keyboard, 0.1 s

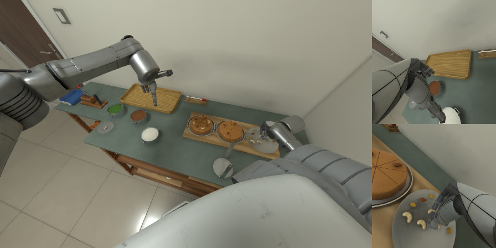R 479 660 434, -2 99 -12, 19 12 97, 0, tips 18 40 122, 19 62 123, 7 47 69, -11 44 61. L -173 415 520, 0 100 0, 46 0 -89, 104, tips 9 10 133, 25 -112 135, 7 -113 135, -11 -113 131. Base. Camera 1504, 0 78 63, 100 0 0

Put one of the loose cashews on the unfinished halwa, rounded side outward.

R> a4 r10 w2 q1 middle 0 1 0 ring 0 2 -1
